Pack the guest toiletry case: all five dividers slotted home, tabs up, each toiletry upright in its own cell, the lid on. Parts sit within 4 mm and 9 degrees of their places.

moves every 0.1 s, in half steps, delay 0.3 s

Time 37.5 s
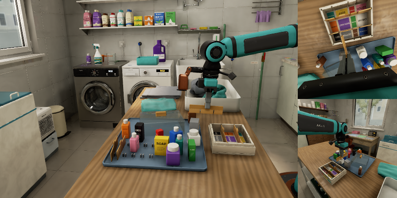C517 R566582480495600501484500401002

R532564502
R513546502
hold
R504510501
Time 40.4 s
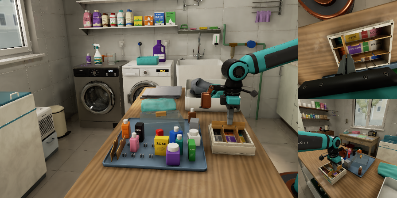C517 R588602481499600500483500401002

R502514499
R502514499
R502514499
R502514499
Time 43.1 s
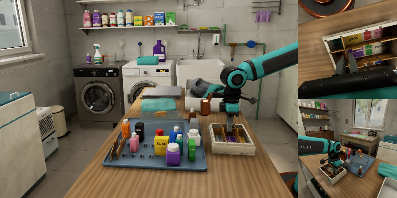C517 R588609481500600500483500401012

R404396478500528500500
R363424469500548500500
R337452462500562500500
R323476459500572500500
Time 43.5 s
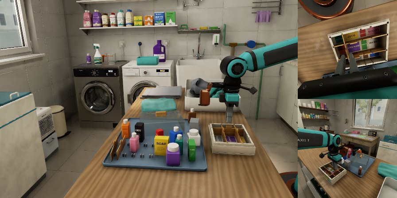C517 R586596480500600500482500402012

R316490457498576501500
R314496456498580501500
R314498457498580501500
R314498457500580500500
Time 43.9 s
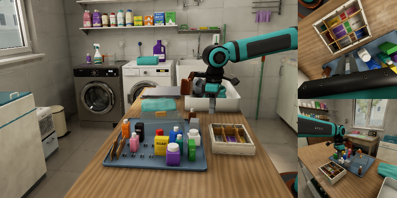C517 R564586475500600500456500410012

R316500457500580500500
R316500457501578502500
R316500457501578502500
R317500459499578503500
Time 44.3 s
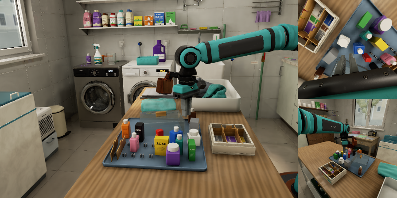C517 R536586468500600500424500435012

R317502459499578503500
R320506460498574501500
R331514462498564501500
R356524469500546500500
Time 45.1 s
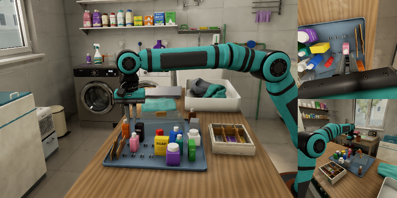C517 R482587456500600500400500506012

hold
hold
R503498501500500500500
R503498501
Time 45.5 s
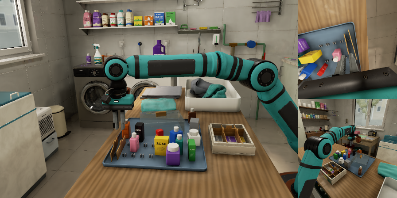C517 R473592454500600500401500512012

hold
R503502501
R503510501
R503526501
R503546501
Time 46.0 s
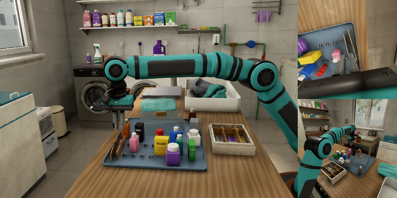C517 R473592454500600500401500512012

R503564501
R503574501
R503572501
R503560501
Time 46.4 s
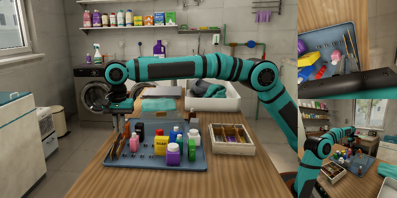C517 R473597454500600500401500512012

R503542501
R503524501
hold
hold
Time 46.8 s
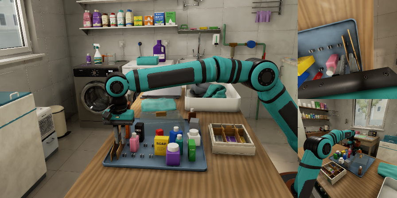C517 R473608454500600500401500512012

R503498501500500500488
hold
hold
hold
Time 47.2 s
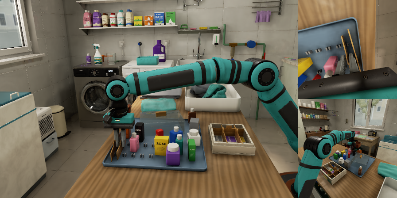C517 R473610454500600500401500512012

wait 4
R503496501
hold
hold
R503482501
R503464501
R503430501
R505398502
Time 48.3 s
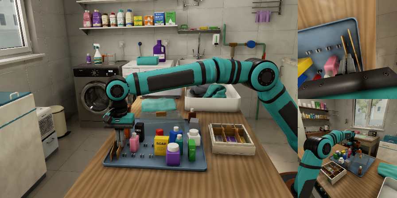C517 R473610454500600500401500512002

R518370502500498500500
R538358506500494500500
R584380510500480500500
R627414514502464499500
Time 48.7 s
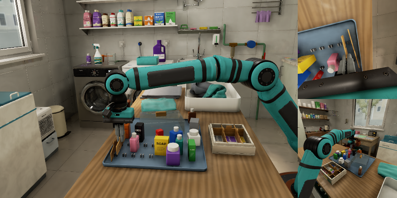C517 R473603454500600500401500512002

R664450516502446499500
R680474519504432501500
R687488521504424501500
R687496523504420501500
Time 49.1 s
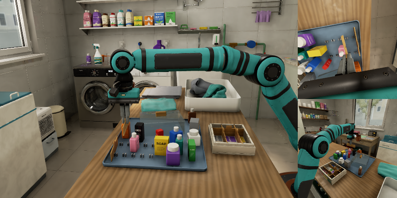C517 R482585455500600500400500505002

R689496522503418501500
R689498522503418501500
R689498520503418501500
R689498520503418503500
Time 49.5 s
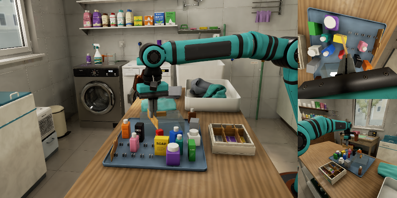C517 R509582458499600502405500468002

R688498518503418503500
R688498518503418503500
R688502518503420501500
R686508519503422501500
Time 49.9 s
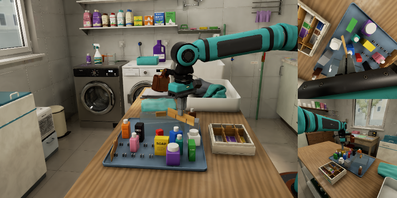C517 R537582461497600503427500432002

R678524520501436502500
R662542517501450502500
R616564513500470500500
R568574507
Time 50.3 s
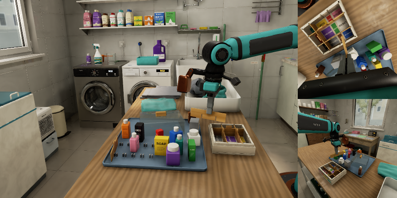C517 R565582464494600502462500408002

R528566503
R511548501
R506526500
hold
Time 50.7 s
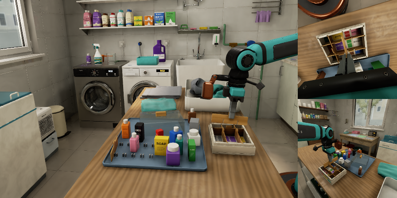C517 R585590466493600501483500402002

hold
hold
hold
hold
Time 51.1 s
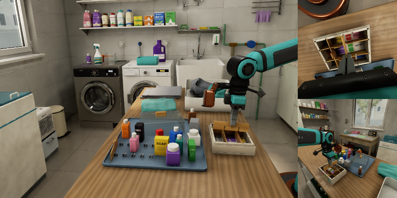C517 R586596466494600501483500401002

hold
hold
R500500500
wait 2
R502500499
R502502499
R502506499
R502510499
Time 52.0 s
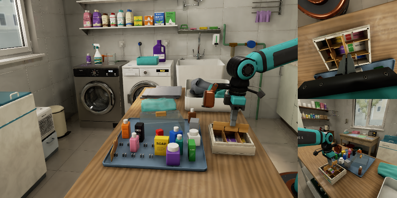C517 R586597466494600501483500401002

R503512501
R503512501
R503510501
R504508499499500498500
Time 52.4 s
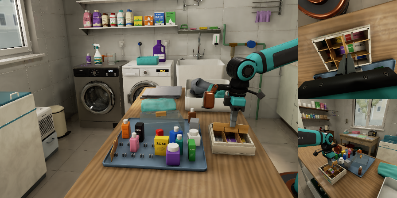C517 R586598466494600501483500401002

R504506499499500496500
R502506499498500494500
R500506500497500492500
R501506502499500492500
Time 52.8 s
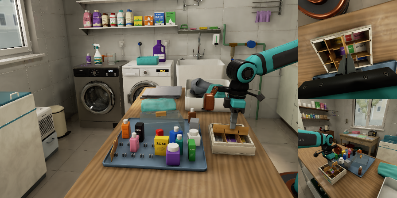C517 R586600466494600501483500401002

R501508502499500492500
R500510500
R500514500
R502514499
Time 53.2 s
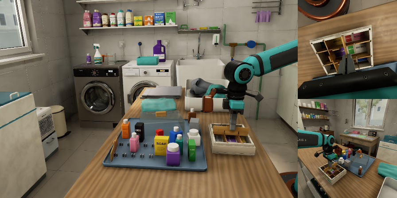C517 R586601466498600500483500401002

R502514499
R502514499
R502514499
R503514501
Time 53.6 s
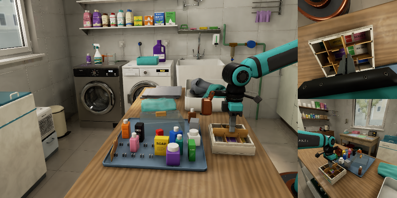C517 R585603466500600500483500401002

R503514501
R503514501
R503514501
R502514499
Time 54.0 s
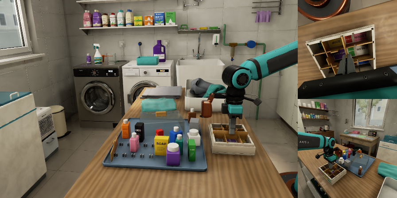C517 R585606466500600500483500401002

R502514499
R502512499
R502510499
hold
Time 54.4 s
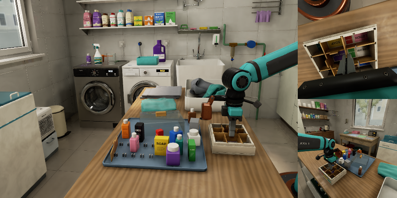C517 R586608466500600500483500401002

hold
hold
R502498499
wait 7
R503498501500500500510
hold
hold
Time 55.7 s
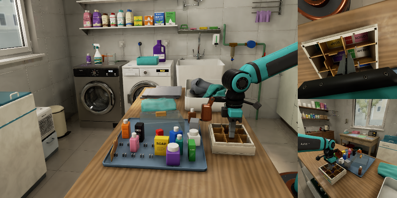C517 R585609466500600500483500401002

hold
R502494499
R502482499
R500462500
R500426500
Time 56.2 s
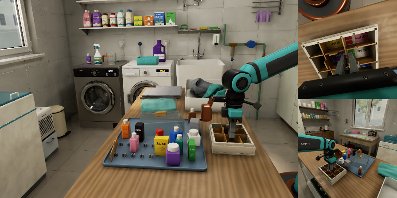C517 R586609466500600500483500401012

R487398500500496500500
R450386496500486500500
R404394490500470500503
R360422486500450500500
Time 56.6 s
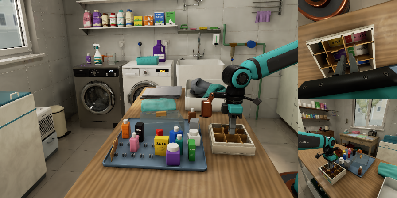C517 R585603466500600500483500401012

R334450483500432500500
R319474483500420500500
R313488483500416500500
R311494484500414500500
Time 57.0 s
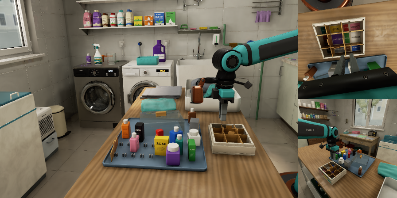C517 R572588464500600500499500400015

R310498482500414500503
R311498484500412500500
R311500484501412502500
R309500485499412503500
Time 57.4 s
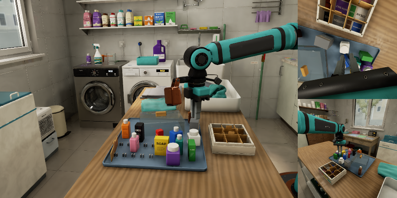C517 R544586461500600500541500409015

R311500484499414503500
R311500484500414500500
R311502484500414500500
R313506483500420500500
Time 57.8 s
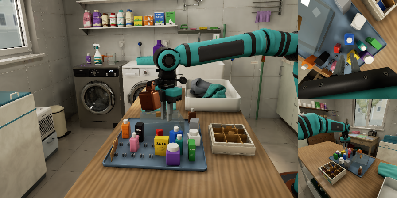C517 R515586458500600500577500437018

R322512485501428502500
R347522486501446502500
R382530489501464502500
R426530493
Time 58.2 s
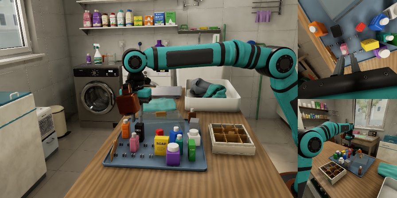C517 R486586456500600500597500475018

R459526497
hold
hold
hold
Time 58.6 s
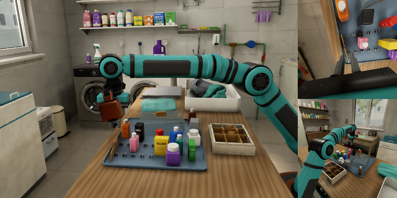C517 R468591454500600500600500495018

hold
hold
R503508501
R503520501
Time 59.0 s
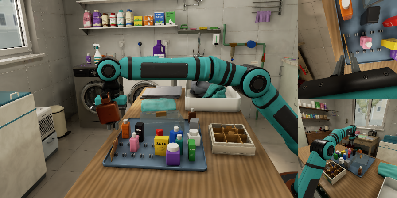C517 R467592454500600500600500495018

R503542501
R501558502
R503572501
R503574501500498500500
R503564501
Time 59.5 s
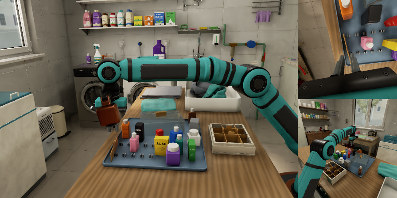C517 R467595454500600500600500495018

R503548501
R503528501
R503514501
hold
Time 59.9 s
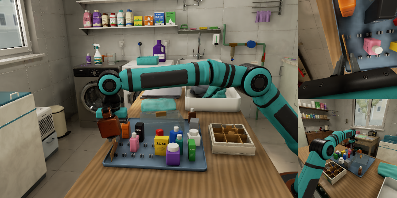C517 R467606454500600500600500496018

R503500501498500501482
R503498501
hold
hold
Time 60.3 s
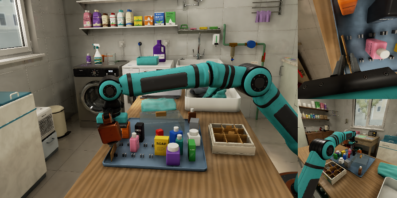C517 R467610454500600500600500496018

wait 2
R503482501
R503462501
R503428501
R504396501
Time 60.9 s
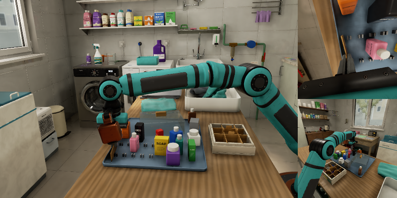C517 R467610454500600500600500496002

R520370502500502500500
R543360502500506500500
R585382503500522500500
R626416504498538501500
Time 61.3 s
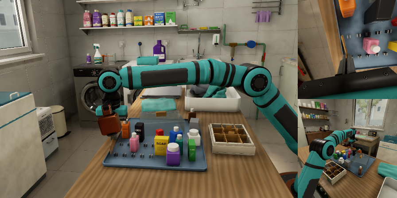C517 R467600454500600500600500496002

R660452505498558501500
R680476506496572501500
R690488507496582501500
R693494508496586501500
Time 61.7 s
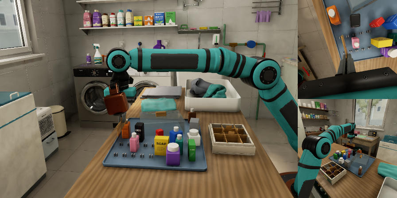C517 R479584454500600500599500484002

R695496508496588501500
R695498508496590501500
R695498508496590501500
R693498508497590503500
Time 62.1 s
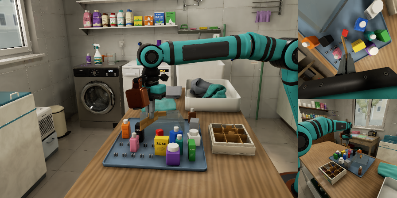C517 R506582455498600498584501446002

R693498508497590503500
R692498506499590503500
R692500506499590503500
R693504508499588503500
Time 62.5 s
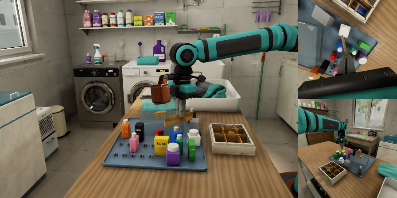C517 R535582456496600498550500413002

R689518508499576503500
R678534507499560503500
R635558507500540500500
R584576505
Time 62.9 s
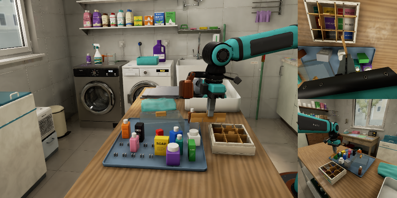C517 R564582457494600500506500400002

R539572502
R515556501
R506530500
R504514501
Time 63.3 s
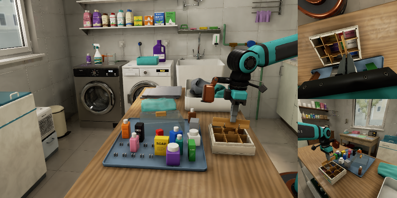C517 R583591458493600501484500401002

hold
hold
hold
hold
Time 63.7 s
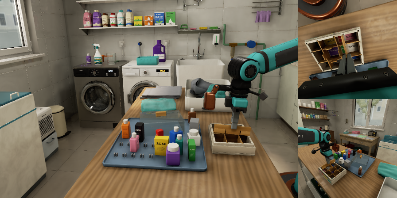C517 R584597458493600501483500401002

hold
R502500499
R502504499
R502508499
R502510499
R503512501
R503510501
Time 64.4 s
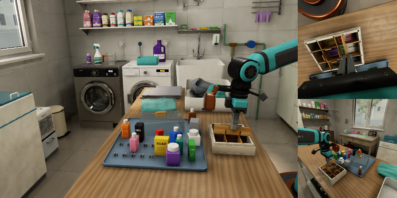C517 R584597458493600501483500401002

R504510501499500498500
R504508499499500496500
R504508499497500492500
R502506499499500492500
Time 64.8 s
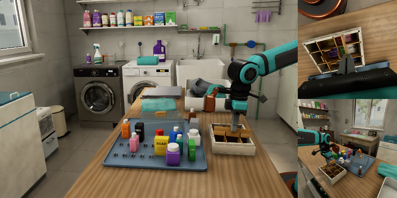C517 R584599458493600501483500401002

R501506502499500492500
R501508502499500492500
R501510502
R500512500
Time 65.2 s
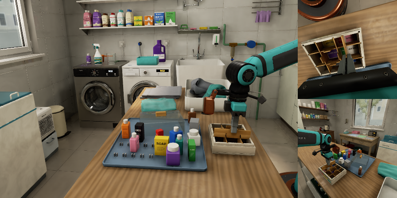C517 R584601458497600500483500401002

R502514499
R502514499
R502514499
R503514501
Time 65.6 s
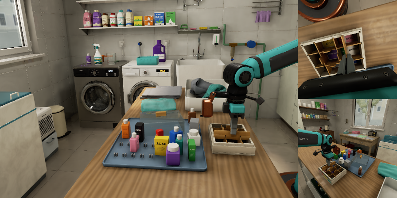C517 R584602458500600500483500401002

R503514501
R503514501
R502514499
R502514499
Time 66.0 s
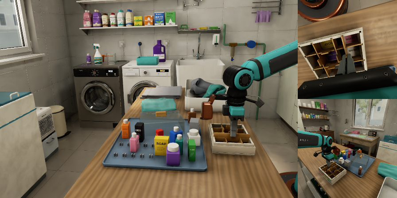C517 R584605458500600500483500401002

R502514499
R501512502
R501512502
R503510501
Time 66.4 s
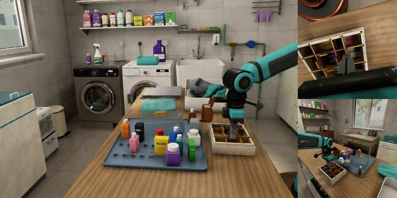C517 R584607458500600500483500401002

hold
hold
hold
R502498499
